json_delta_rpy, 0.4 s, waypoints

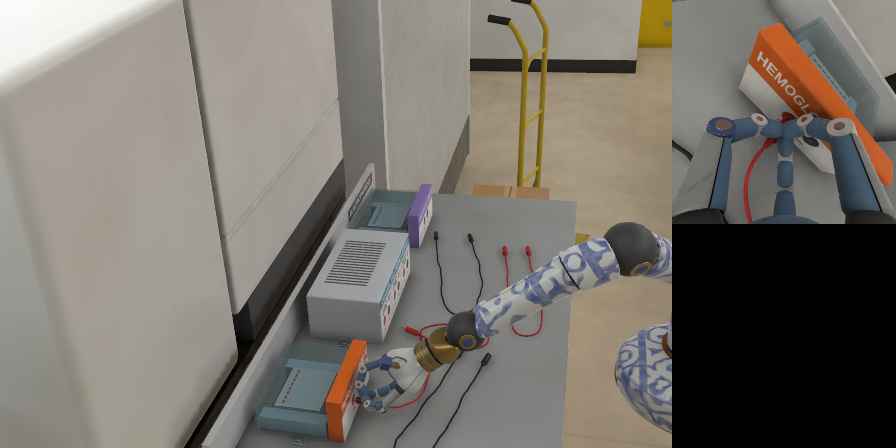R 711 358 52, 78 20 -59, 32 -94 11, 0, tips 0 -9 132, 5 2 132, -6 6 132. Base. Camera 325 1571 1109, 28 -84 -47, -96 -28 -7

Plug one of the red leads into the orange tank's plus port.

{"arm": {"position": {"x": 6.8, "y": -1.6, "z": 1.1}, "grip": 0.13, "thumb": {"thumb_x": 0.0, "thumb_y": 20.6, "thumb_z": -18.0}, "index": {"index_x": -25.5, "index_y": -12.3, "index_z": -28.4}, "middle": {"middle_x": 23.1, "middle_y": -16.4, "middle_z": -28.3}}, "base": {"forward": 0.1, "left": 0.0, "turn_left": 0.0}}
